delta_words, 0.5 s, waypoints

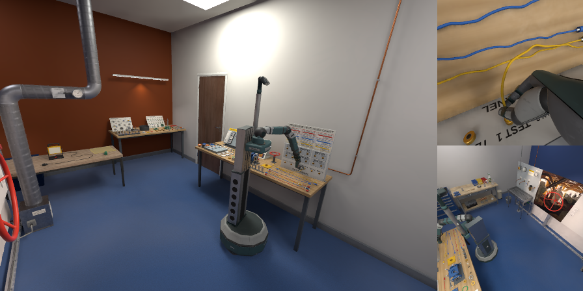R 1065 840 2027, 86 50 -8, -42 79 44, 0, tips 18 39 124, 17 56 126, 6 45 63. Base. Camera 1711, 2 28 96, 100 -5 0

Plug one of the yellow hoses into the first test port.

R up 6 away 1 tipright 1 open 2t497491500i498507499m500499506 B500500500
